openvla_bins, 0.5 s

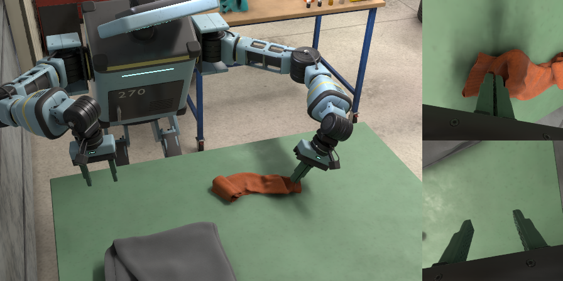R -290 101 1422, 11 80 59, -98 18 -6, 58. L 258 115 1636, -50 74 44, -86 -35 -38, 2. Base. Camera 1091, 0 -81 -59

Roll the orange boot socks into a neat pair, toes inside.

128 128 128 128 128 128 135 137 131 128 128 138 157 6 128 128 128
